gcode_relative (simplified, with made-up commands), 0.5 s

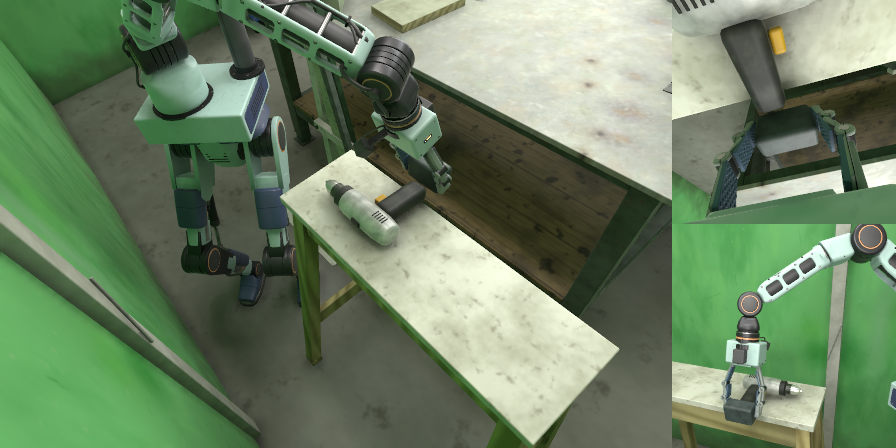R 241 566 928, -22 21 -95, -70 -71 0, 81. Camera 837 547 1541, -60 -18 -78, -11 98 -14

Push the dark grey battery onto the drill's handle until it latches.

G91 G1 X13.1 Y-10.8 Z-11.6 A-0.6 B0.1 C-0.4 S60.0
